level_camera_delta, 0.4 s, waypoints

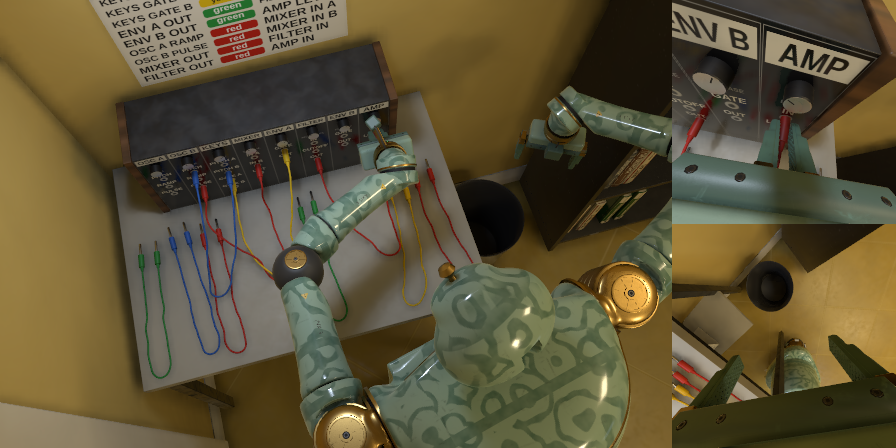R 403 1303 655, 1 100 0, 97 -1 -24, 110. L 21 1252 696, -18 64 75, 97 -2 25, 12. Base. Camera 2227, -5 93 36, 100 6 0

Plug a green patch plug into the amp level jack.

R500500499 L500500498500500500511 B500500500
